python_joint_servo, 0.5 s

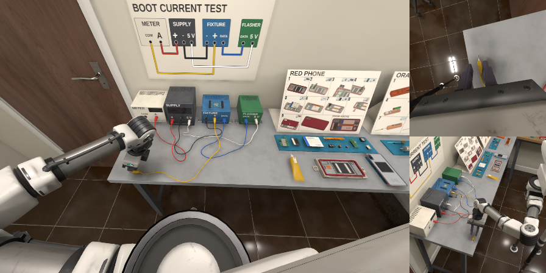R joints -79 100 99 131 -71 -94 -129, 616 187 70, 11 44 -89, 97 -25 -1, 24. Torso joints 631. Camera 246 -18 599, 64 -15 -76, -24 -97 0
arm.servo_j([-1.370, 1.750, 1.720, 2.283, -1.247, -1.635, -2.245])
arm.gripper.move(0.024)
torso.move(0.631)

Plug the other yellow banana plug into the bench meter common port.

arm.servo_j([-1.358, 1.681, 1.839, 2.266, -1.117, -1.575, -2.255])
torso.move(0.633)
